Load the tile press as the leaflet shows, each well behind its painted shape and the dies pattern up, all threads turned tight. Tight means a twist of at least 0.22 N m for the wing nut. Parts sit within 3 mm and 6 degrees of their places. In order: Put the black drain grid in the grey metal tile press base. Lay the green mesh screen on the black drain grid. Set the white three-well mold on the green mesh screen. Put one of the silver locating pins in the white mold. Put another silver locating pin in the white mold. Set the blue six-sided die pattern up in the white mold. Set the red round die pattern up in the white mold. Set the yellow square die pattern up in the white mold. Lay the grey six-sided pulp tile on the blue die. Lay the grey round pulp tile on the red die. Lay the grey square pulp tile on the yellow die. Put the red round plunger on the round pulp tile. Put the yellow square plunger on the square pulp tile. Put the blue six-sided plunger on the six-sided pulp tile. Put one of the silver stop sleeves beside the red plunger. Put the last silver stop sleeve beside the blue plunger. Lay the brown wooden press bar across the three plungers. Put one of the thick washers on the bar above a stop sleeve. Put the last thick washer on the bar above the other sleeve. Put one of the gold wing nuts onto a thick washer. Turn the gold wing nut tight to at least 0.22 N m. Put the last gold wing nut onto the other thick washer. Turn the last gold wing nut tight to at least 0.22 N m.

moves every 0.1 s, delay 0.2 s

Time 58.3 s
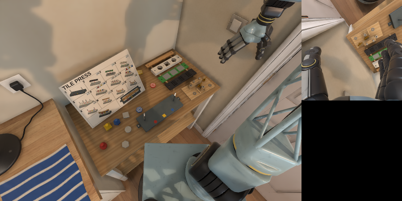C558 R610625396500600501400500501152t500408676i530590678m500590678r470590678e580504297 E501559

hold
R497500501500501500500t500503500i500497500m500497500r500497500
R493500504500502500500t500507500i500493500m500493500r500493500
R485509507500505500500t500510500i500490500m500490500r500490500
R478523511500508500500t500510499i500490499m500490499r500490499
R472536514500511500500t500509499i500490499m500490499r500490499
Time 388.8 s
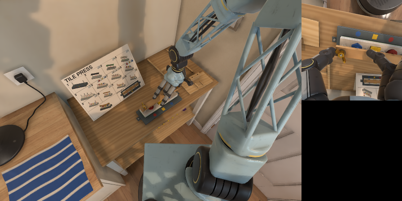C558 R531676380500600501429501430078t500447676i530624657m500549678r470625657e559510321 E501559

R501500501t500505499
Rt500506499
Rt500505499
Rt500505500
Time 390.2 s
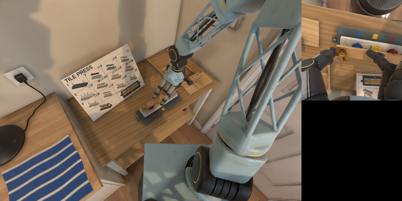C558 R530676381500600500428500430076t500450676i530624657m500549678r470625657e560511322 E501559

R498500493
R498500493
R498500493t500508499
R498500493t500510499
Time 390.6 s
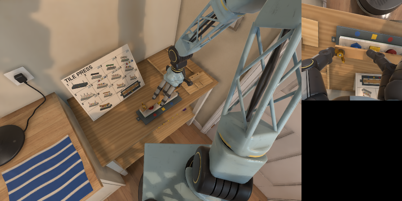C558 R530676379500600501429501430080t500445676i530624657m500549678r470625657e559510321 E501559

R499500493t500511499
Rt500513499
Rt500514499
Rt500516499
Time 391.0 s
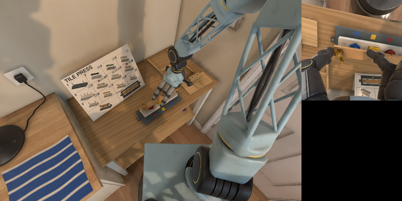C558 R530676379500600501429501429082t500444676i530624657m500549678r470625657e559510321 E501559

Rt500517499
R499500496
R501500501t500518498
R502497505t500519498
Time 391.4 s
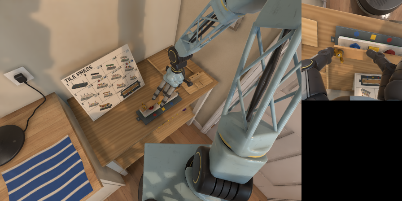C558 R530676379500600501429501429081t500444676i530624657m500549678r470625657e559510321 E501559

R501485505
R499471502
R498457499
R500453499t500498500
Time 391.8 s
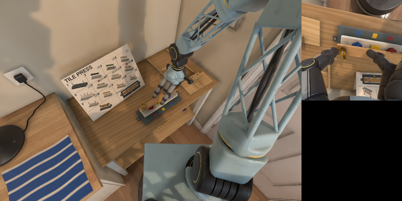C558 R530670381500600500429500430067t500459675i530624657m500549678r470625657e560509318 E501559

R500460500t500490501
R500472500t500488501
R500486501t500491501
hold
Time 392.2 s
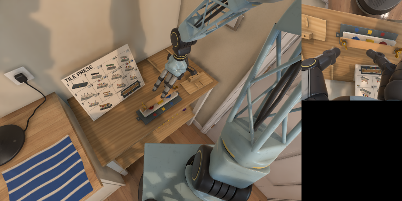C558 R530654381500600501428501430071t500455675i530624657m500549678r470625657e559503304 E501559

R500500500
hold
hold
Rt500499500
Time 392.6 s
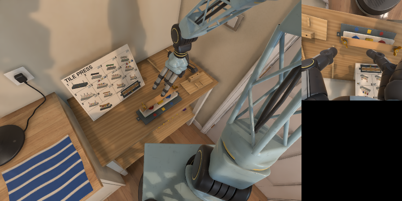C558 R530653381500600500428500430075t500450676i530624657m500549678r470625657e559502303 E501559

hold
hold
hold
hold
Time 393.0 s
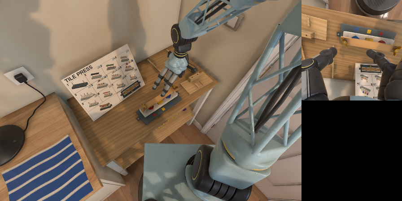C558 R530653381500600500428500430076t500450676i530624657m500549678r470625657e559502304 E501559

hold
hold
hold
hold
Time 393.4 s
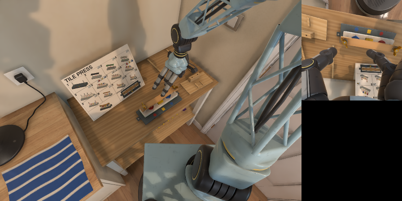C558 R530653381500600500428500430076t500450676i530624657m500549678r470625657e559502304 E501559

done
